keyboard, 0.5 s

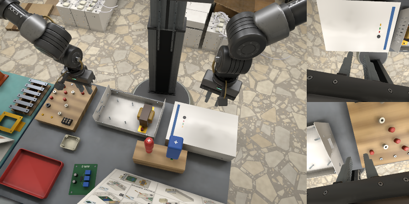R -282 700 470, 0 100 -1, -96 1 28, 28. L 209 601 360, 0 100 0, -89 0 45, 26. Base. Camera 794, 0 86 51, 100 0 0

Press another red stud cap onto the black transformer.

R> a30 f28 w18
